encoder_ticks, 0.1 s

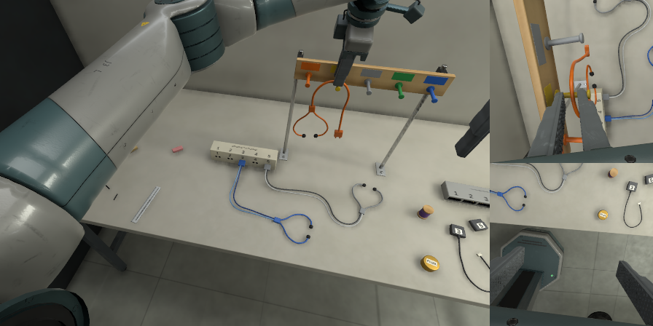R joints 108 57 -84 121 -71 103 -113, 483 -295 509, 0 0 -100, 0 -100 0, 128. L joints 91 1 -80 61 73 -92 -29, 768 -52 418, 26 2 -97, -97 -5 -26, 18. Torso joints 889. Camera 131 18 809, 61 17 -78, 27 -96 0
3271,2694,1092,3422,1241,3215,758,128,3086,2060,1136,2739,2874,998,1722,18,889

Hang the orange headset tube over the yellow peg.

3271,2694,1092,3422,1241,3215,758,128,3089,2060,1138,2741,2876,994,1723,18,889
